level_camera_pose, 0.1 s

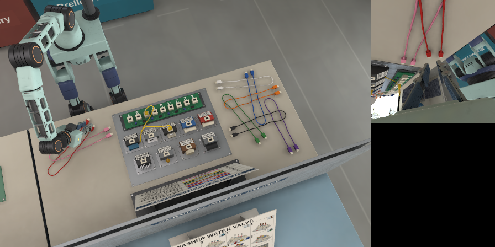R -419 1479 566, 24 76 60, -93 0 37, 24. Base. Camera 1550, 3 93 37, 100 -3 0
R395870391524576560407500537024 B500500500

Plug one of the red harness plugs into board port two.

R396872391531576557412500548024
